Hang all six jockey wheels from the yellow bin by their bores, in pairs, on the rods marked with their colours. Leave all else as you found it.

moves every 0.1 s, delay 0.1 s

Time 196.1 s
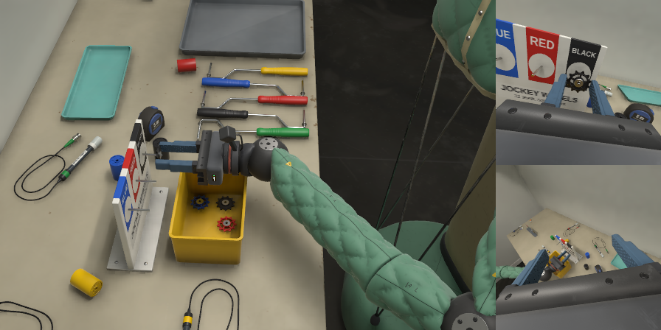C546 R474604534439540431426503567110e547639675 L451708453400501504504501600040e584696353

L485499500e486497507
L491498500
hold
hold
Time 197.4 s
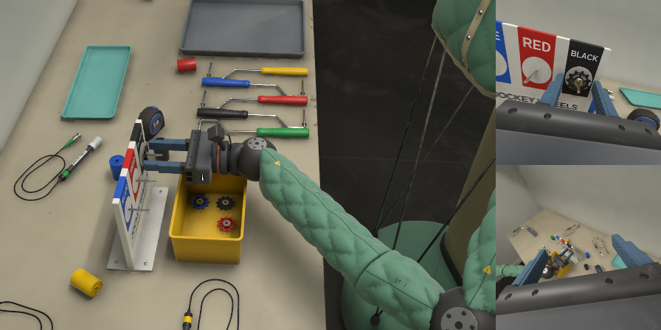C546 R474604534439540431426503567110e548639675 L449708453400500504504501600049e584696353

L526498497499501496500
L521499497496502490500
L516498497493503485500
L515499497492503483500
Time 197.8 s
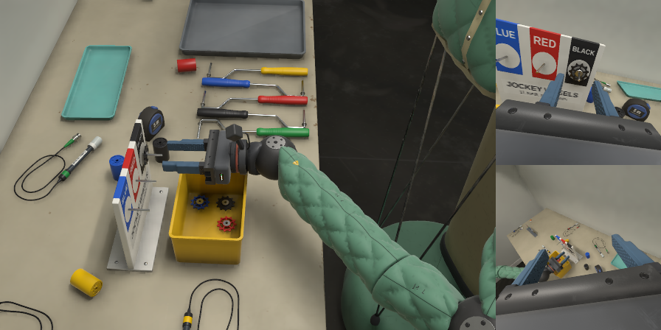C546 R474603534439540431426503567110e548639676 L458708453401509506506504600049e586691347

L516499496493503482500
L518499495493503481500
L518498493493503481500
L517499492493502481500
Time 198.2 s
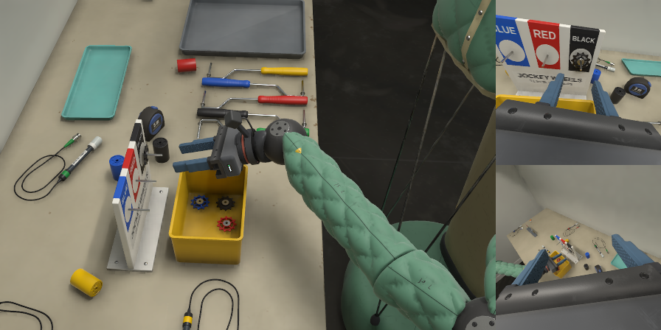C546 R474604534439540431426503567110e548639676 L464708451407535507512512599049e582678340

L517500491494502481500
L516500490494502480500
L515500489495501480500
L515501489495501479500
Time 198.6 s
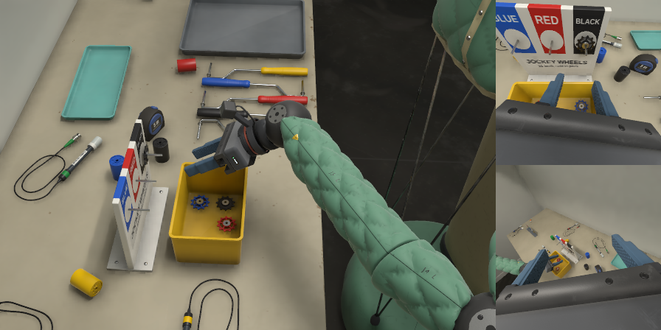C546 R474603534439540431426503567110e548639676 L471709448420560506519516597049e578667335

L515502489496502480500
L514501488496502480500
L514502488496502479500
L514503489497502479500
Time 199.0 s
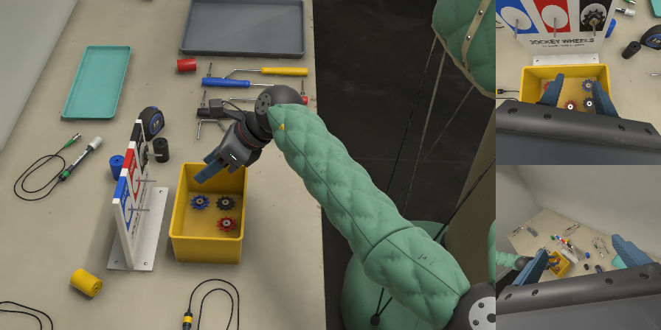C546 R474603534439540431426503567110e548639676 L477710443440580503526516595049e574658333

L513504490497503480500
L513504490497503480500
L512505492497504480500
L512505493498504481500
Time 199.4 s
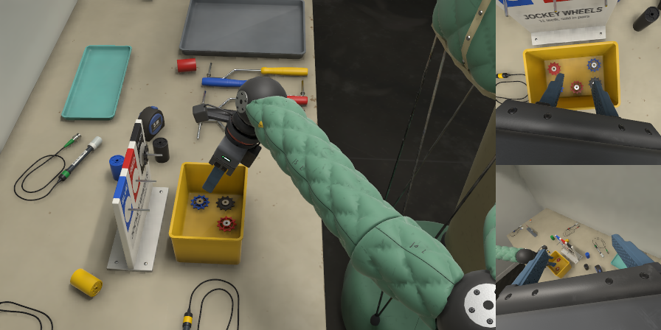C546 R474603534439540431426503567110e548639676 L482712439465594501534511594049e569652333

L511505494498505481500
L511505495498506481500
L509506497498505484500
L507508498499504489500
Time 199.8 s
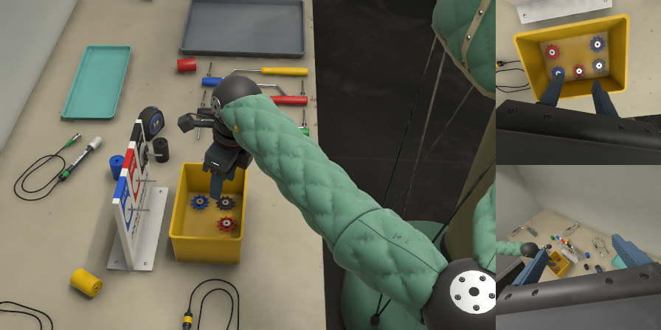C546 R474603534439540431426503567110e548639676 L486715437492600501543503590049e565650336

L504507498499502494500
hold
L502500500
hold
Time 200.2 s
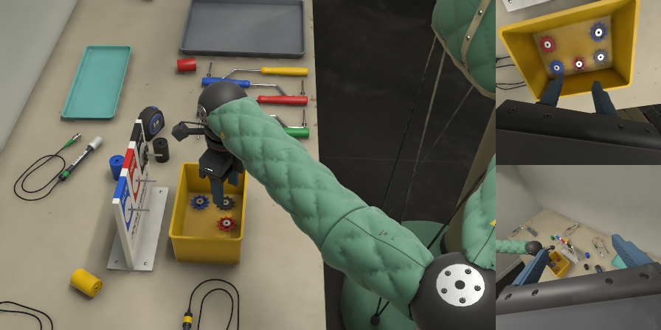C546 R474603534439540431426503567110e548639676 L487718437499600499545501589049e564651337

hold
hold
L501512499
L501527499
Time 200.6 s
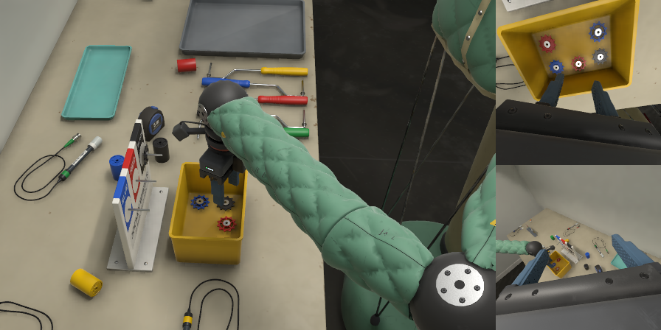C546 R474603534439540431426503567110e548639676 L487718437499600499545501589049e564652337

L501541499
L500546498500500500500
L501540499
L501529499e498511507
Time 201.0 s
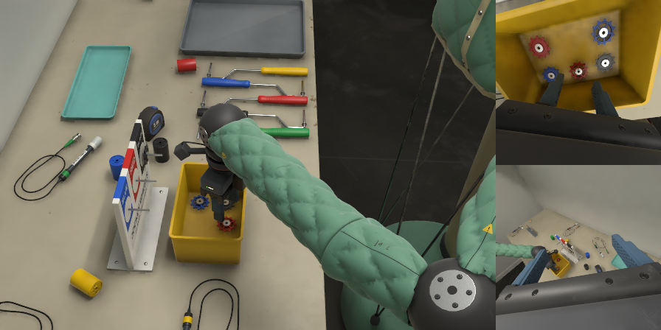C546 R474604534439540431426503567110e548639676 L487735437500600499545501589049e565659340

L501518499
L501512499
L502505500
hold
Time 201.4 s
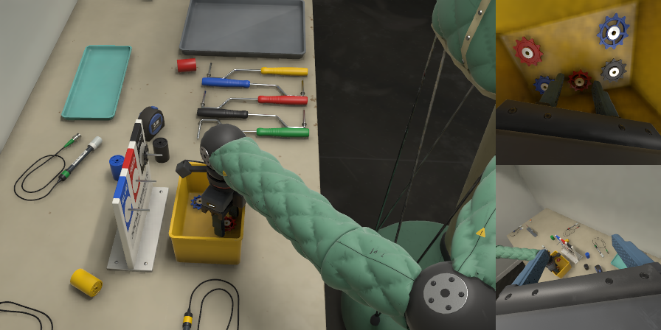C546 R474603534439540431426503567110e548639676 L487743437500600499545501589049e565661341

hold
L501499499500500500460
L501499499500500500460
L501499499500500500460
L501499500500500500490
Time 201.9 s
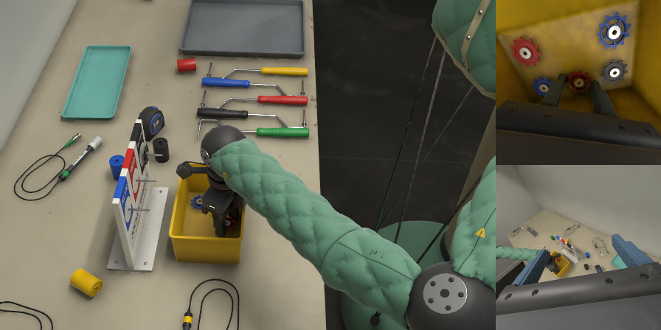C546 R474603534439540431426503567110e548639676 L487743437500600499545501589040e565661341

L501495500500500500490
L501489500500500500490
L501480499
L501470499
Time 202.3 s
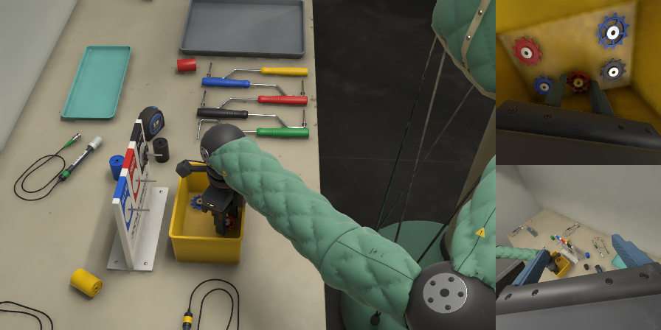C546 R474604534439540431426503567110e548639676 L487740437500600499545501589040e564660340

L501461500
L501455500
L502457500
L501465499500500500500
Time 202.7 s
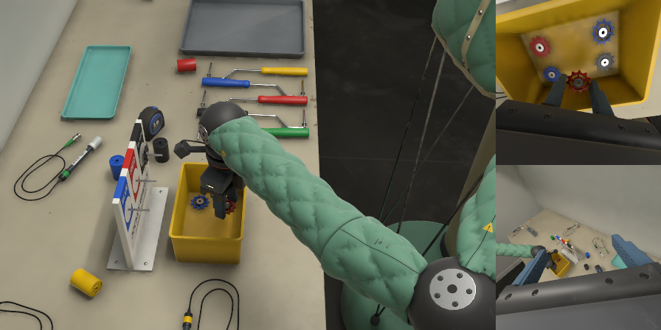C546 R474603534439540431426503567110e548639676 L487724437500600499545501589040e564653338

L501477499
hold
hold
hold
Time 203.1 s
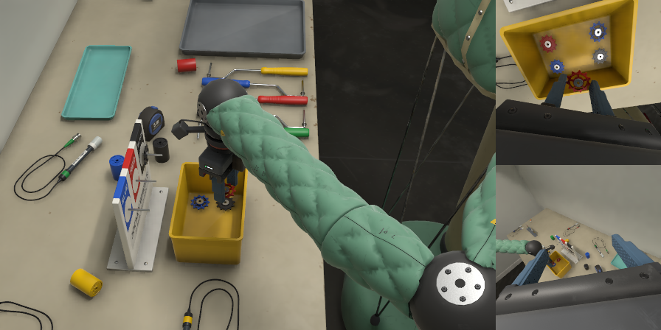C546 R474603534439540431426503567110e548639676 L487717437500600499545501589040e563650337

hold
L498495499499497507500
L496491499498493514500
L495489498498492518500
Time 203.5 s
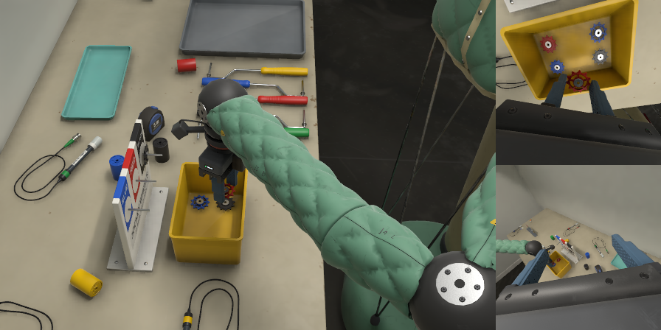C546 R474604534439540431426503567110e548639676 L486716437494600498542504590040e565650336

L494490498498492518500
L493490498499494518500
L492490499501495519500
L492490499501496520500
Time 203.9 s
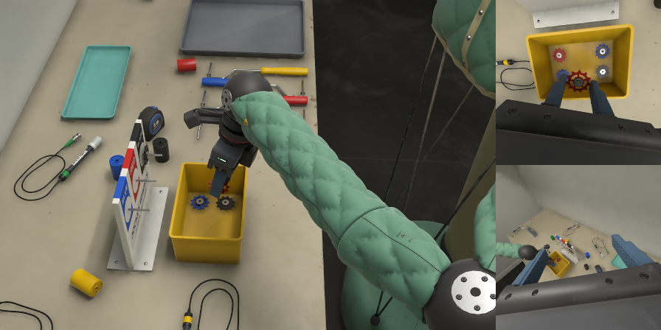C546 R474603534439540431426503567110e548639676 L483712436469595494530516594040e569651333

L493491498501496519500
L492492498502497519500
L492492499503498520500
L492492499504498520500
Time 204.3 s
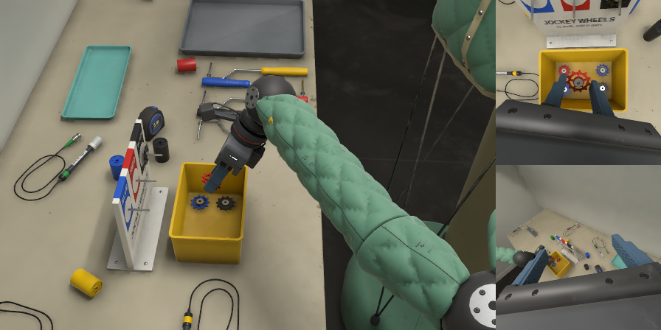C546 R474603534439540431426503567110e548639676 L479709436445583494520520596040e575654331

L492492499504498520500
L492493499504499520500
L492493500504499520500
L492493499505499519500
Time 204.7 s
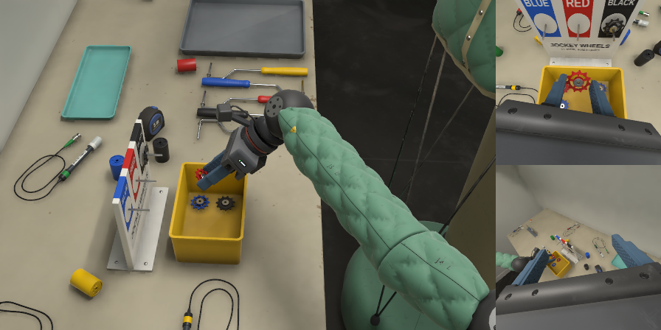C546 R474603534439540431426503567110e548639676 L476706436424565497513520597040e582660330

L492494499505500519500
L492494498505500520500
L492495499506500520500
L492495499506500519500
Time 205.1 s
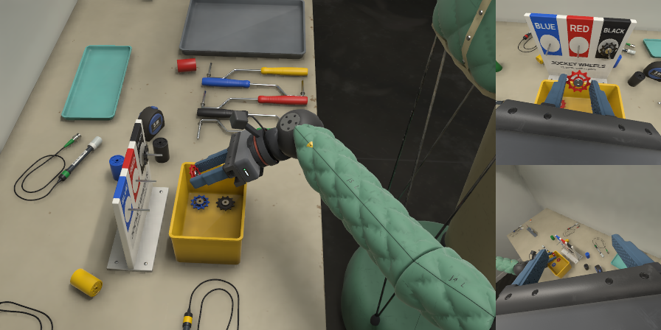C546 R474603534439540431426503567110e548639676 L471704436408540500507515599040e589668330

L491495499506500519500
L490497499507500519500
L489498498507500519500e509524510
L488501498507500518500e506524512
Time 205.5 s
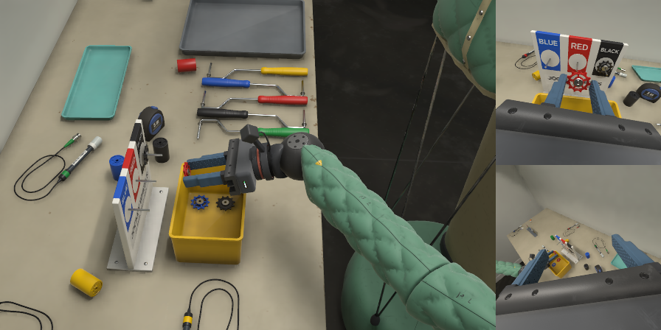C546 R474603534439540431426503567110e548639676 L467703436402518502504508600040e594677333

L487503498507500516500
L485510499505500511500
L484514498503500505500
L485511499
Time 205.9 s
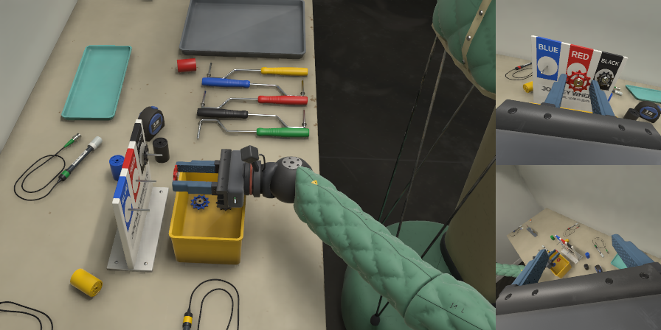C546 R474603534439540431426503567110e548639676 L461706435400499503503501600040e595685338

L489505499
L495500500500499499500
hold
L501498500
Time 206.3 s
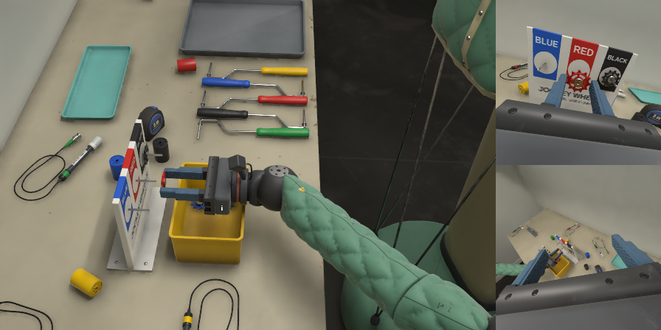C546 R474604534439540431426503567110e548639676 L457708435400499502502500600040e593686340

hold
hold
L501499499
hold
L501499499
hold
L501499499
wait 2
L499499500500501500500
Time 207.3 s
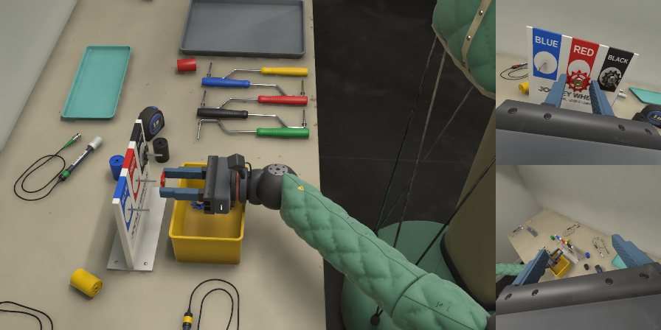C546 R474603534439540431426503567110e548639676 L457708435400499502502500600040e593686340

L496499500500501499500
L495499500
L495498500
L493498500
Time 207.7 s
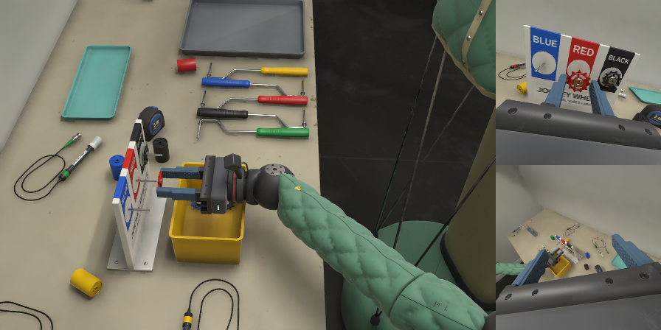C546 R474603534439540431426503567110e548639676 L455709435400500503503500600040e591686340

L491498499
L489499499
L486499499
L485498500
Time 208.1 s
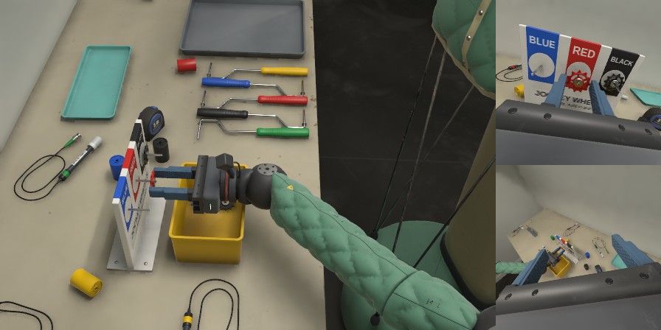C546 R474603534439540431426503567110e548639676 L450709435400500503503500600040e588686342

L486498500
L492499500
hold
hold
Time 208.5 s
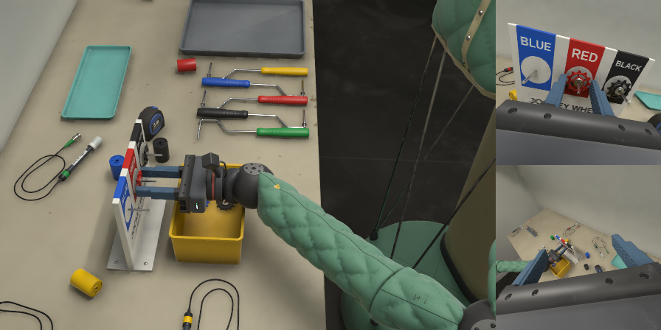C546 R474604534439540431426503567110e548639676 L445709436400500503503500600040e586686343

hold
hold
L501498499500500500510
L501498499500500500509
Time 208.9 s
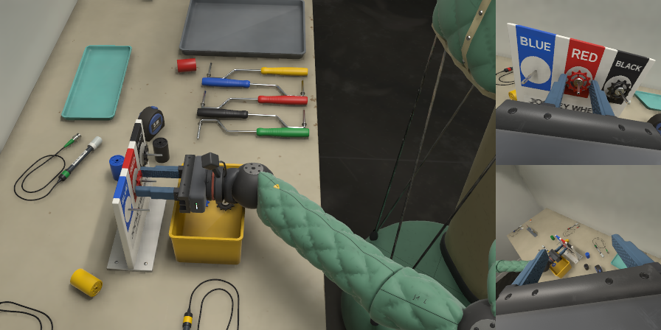C546 R474603534439540431426503567110e548639676 L445709436400500503503500600040e586686343

hold
hold
L502499499
L507499499e499498499
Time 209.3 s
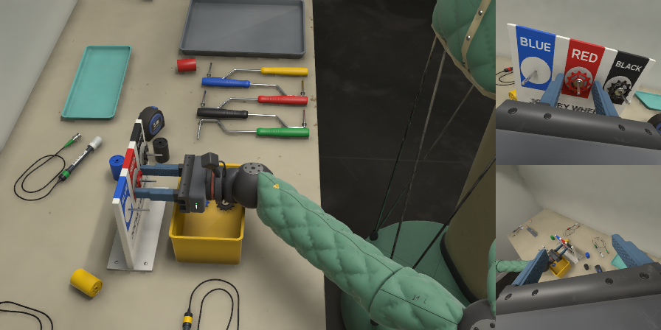C546 R474604534439540431426503567110e548639676 L445708436400500503503500600049e586686343

L513499499
L522498498
L527498499501501499500
L525497500503502494500
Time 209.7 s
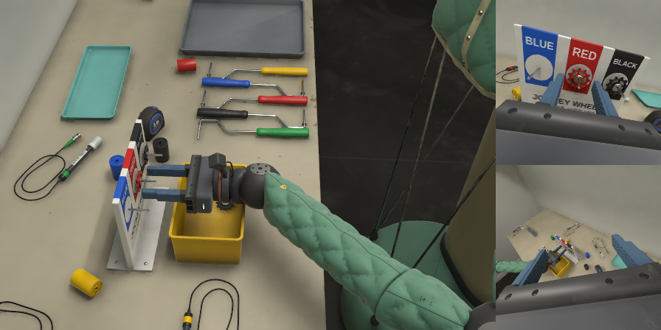C546 R474604534439540431426503567110e548639676 L451708435400500503503500600049e590685340

L520495500505503488500
L516494502507504484500
L515494503508504483500
L516493504508504484500
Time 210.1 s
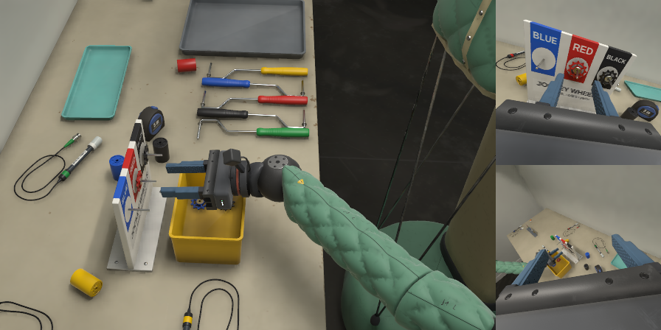C546 R474603534439540431426503567110e548639676 L459707436402517508507492599049e592677334

L519493505507503484497
L520495507508503483497
L519495508508502482497
L518497509508501482500
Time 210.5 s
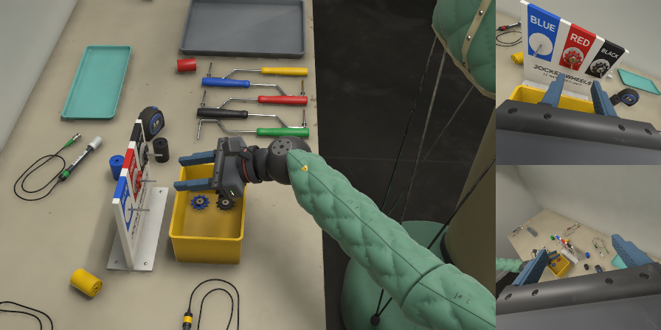C546 R474603534439540431426503567110e548639676 L466705439409538516508478597046e591668329

L517499510508500482500
L516501511508499482500
L515502511507498481500
L514504511505496482500e478489506
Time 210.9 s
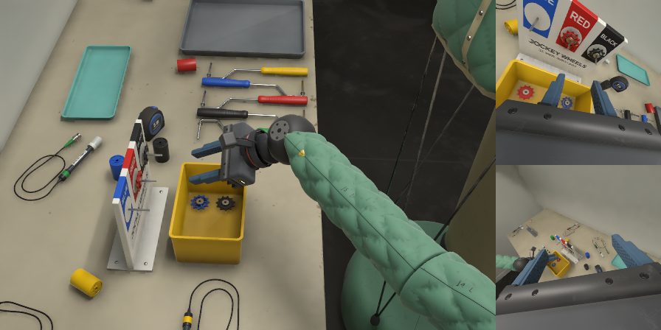C546 R474604534439540431426503567110e548639676 L473705443421557521500466594046e586662328

L512505510504494482500e477492508
L510506509504492482500e477496510
L510506507503491482500
L509506506502490483500
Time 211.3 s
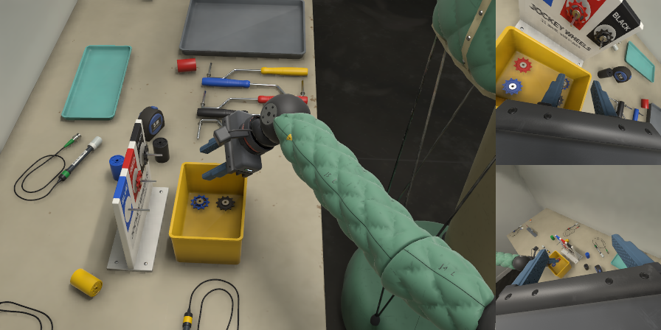C546 R474604534439540431426503567110e548639676 L477708447436575518482462591046e578659331

L509506506502490483500
L508505505501490484500
L508505503500489484500
L507506502500488484500
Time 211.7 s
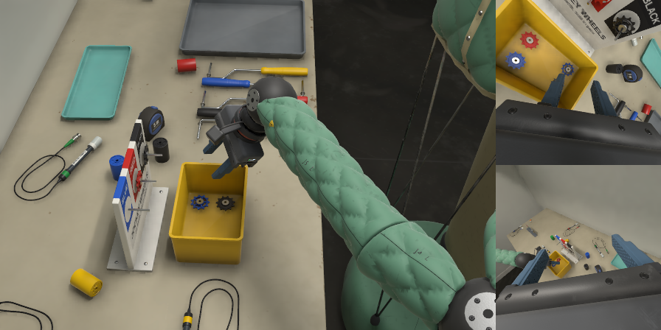C546 R474604534439540431426503567110e548639676 L480711450452587512461467586046e570660336

L507506502500488484500
L507505501499488485500
L507503501499488485500
L506503500499488485500
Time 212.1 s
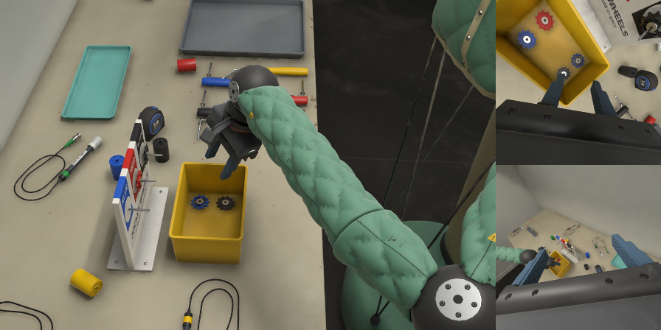C546 R474604534439540431426503567110e548639676 L483714451471596505441478577046e564661341

L506503500499488485500
L506503499499487485500
L506502500499488486500
L505505499499491490500
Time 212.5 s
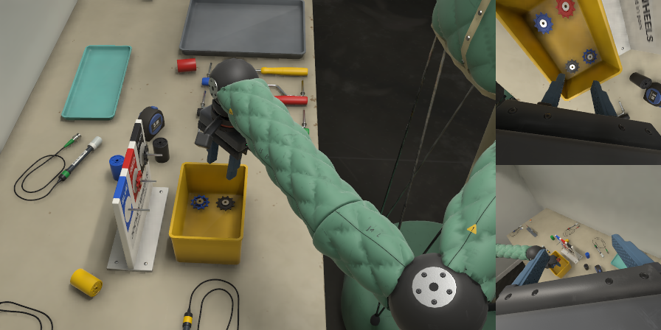C546 R474604534439540431426503567110e548639676 L485715451492600501424494565046e559662346

L503507500499495495500
L502505499
L501501499500500499500
hold
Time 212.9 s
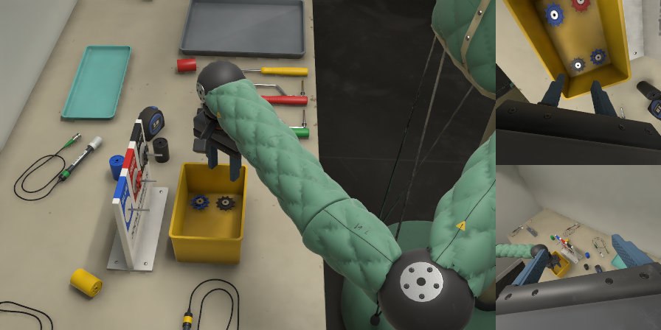C546 R474604534439540431426503567110e548639676 L485718451499600499420500560046e558664347

L501499499500500500500
L501501499
L501512500
L501526501
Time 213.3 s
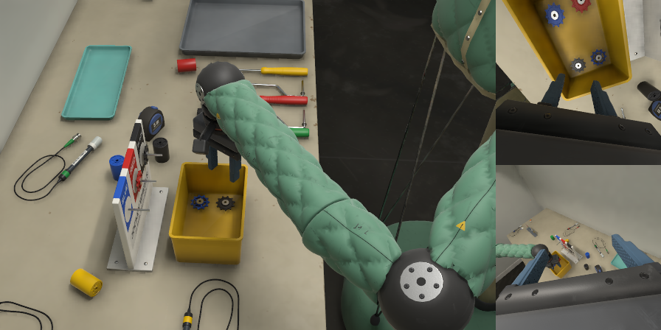C546 R474603534439540431426503567110e548639676 L485719451500600499420500560046e558664348

L501539500
L501545499
L501540499
L502530500
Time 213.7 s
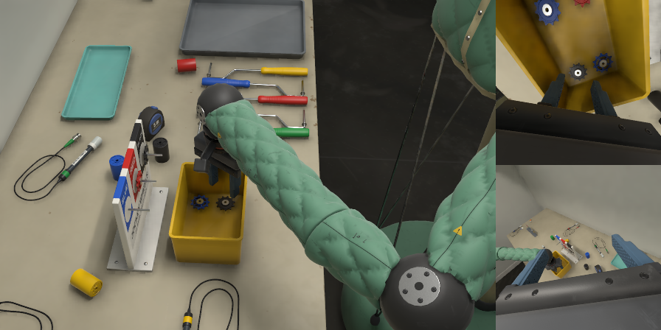C546 R474604534439540431426503567110e548639676 L485735451500600499420500560046e560671350

L501518500
L502512499
L501505499
hold
